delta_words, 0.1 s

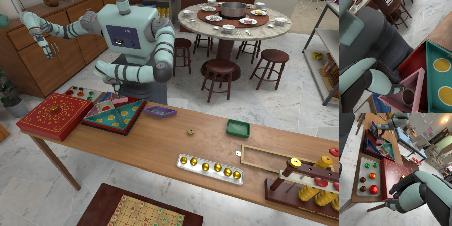R -703 506 1006, 0 100 1, 54 1 -84, 12, tips 13 27 104, 18 52 105, 3 52 105. L -289 649 811, -7 97 -21, -30 -23 -93, 0, tips 12 -32 105, 18 -43 106, 4 -46 105. Base. Camera 727, -1 70 72, 100 1 0

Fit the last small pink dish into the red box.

R tipaway 0 open 1t500500500i500500500m500499500 L right 1 down 3 near 1 tipaway 0t502491497i500502499m500502499 B500500500
